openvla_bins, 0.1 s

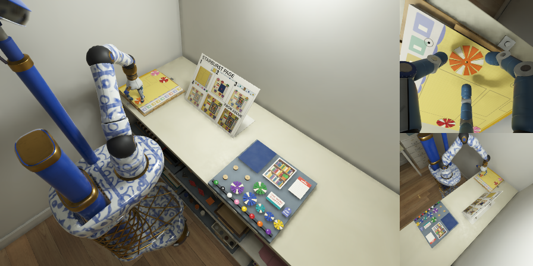R -376 -219 1354, 0 61 79, -69 -58 45, 63, tips 0 -39 147, 34 20 147, -34 20 147. Base. Camera 983, 0 -62 -79

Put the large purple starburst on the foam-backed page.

136 133 120 128 130 131 121 128 127 128 129 129 128 127 129 128 128 128 128
